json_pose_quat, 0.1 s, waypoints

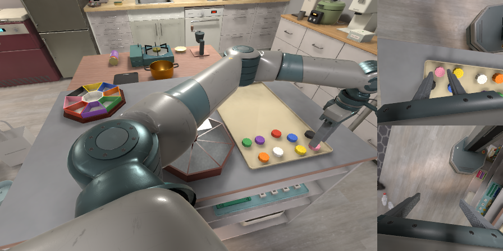R 438 -395 294, 0 0 -100, 0 100 0, 128. L 716 221 44, -1 0 -100, -100 -2 1, 44. Base. Head 62 44. Camera 94 72 536, 33 63 -70, 88 -47 0
{"right": {"position": [0.438, -0.395, 0.294], "rotation": [0.001, 0.000, -1.000, -0.001], "gripper": 0.128}, "left": {"position": [0.716, 0.221, 0.044], "rotation": [0.002, 0.714, -0.700, -0.002], "gripper": 0.044}, "base": [0.000, 0.000, 0.000], "head": [1.083, 0.770]}

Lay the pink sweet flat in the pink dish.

{"right": {"position": [0.438, -0.396, 0.293], "rotation": [0.000, 0.000, -1.000, -0.001]}, "left": {"position": [0.716, 0.221, 0.035], "rotation": [0.002, 0.714, -0.701, -0.002]}, "base": [0.001, 0.000, 0.000], "head": [1.073, 0.767]}
